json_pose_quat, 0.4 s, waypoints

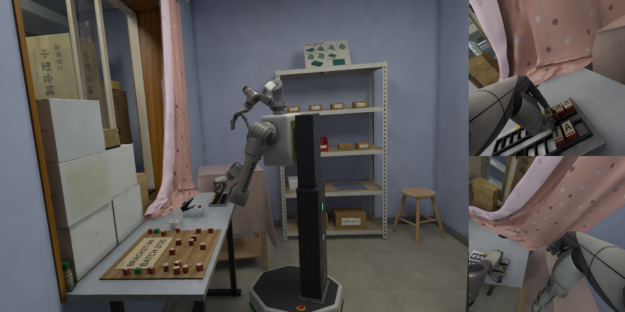R 406 -241 483, 0 0 -100, 100 0 0, 104, tips 9 -10 133, 25 112 135, 7 113 135, -11 113 131. L 536 -92 50, 26 -12 -96, -92 -32 -21, 7, tips 16 -35 134, 16 -68 135, 7 -48 67, -11 -47 60. Base. Camera -474 1725 598, 43 -89 -14, -90 -42 -7
{"right": {"position": [0.406, -0.241, 0.483], "rotation": [0.000, -0.707, -0.707, 0.001], "gripper": 0.104, "thumb": [0.009, -0.010, 0.133], "index": [0.025, 0.112, 0.135], "middle": [0.007, 0.113, 0.135], "ring": [-0.011, 0.113, 0.131]}, "left": {"position": [0.536, -0.092, 0.050], "rotation": [0.029, -0.802, 0.580, -0.139], "gripper": 0.007, "thumb": [0.016, -0.035, 0.134], "index": [0.016, -0.068, 0.135], "middle": [0.007, -0.048, 0.067], "ring": [-0.011, -0.047, 0.060]}, "base": [0.000, 0.000, 0.000]}

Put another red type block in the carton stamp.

{"right": {"position": [0.407, -0.242, 0.483]}, "left": {"position": [0.543, -0.095, 0.043], "rotation": [0.008, -0.810, 0.586, -0.020], "gripper": 0.000, "thumb": [0.016, -0.053, 0.128], "index": [0.020, -0.050, 0.128], "middle": [0.007, -0.048, 0.068], "ring": [-0.011, -0.046, 0.060]}}
